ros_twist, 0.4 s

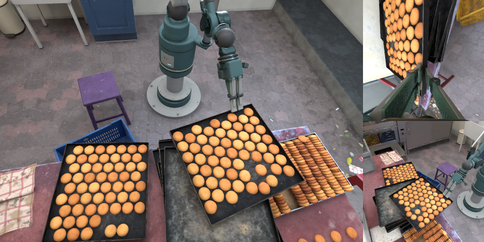R 497 654 205, 38 59 -71, -39 -60 -70, 11. Camera 1141 712 991, -46 -23 -86, -56 83 7

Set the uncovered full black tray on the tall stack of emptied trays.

twist: {linear: {x: 0.101, y: 0.015, z: -0.002}, angular: {x: 0.00, y: 0.00, z: 0.00}}
gripper: {position: 0.008}
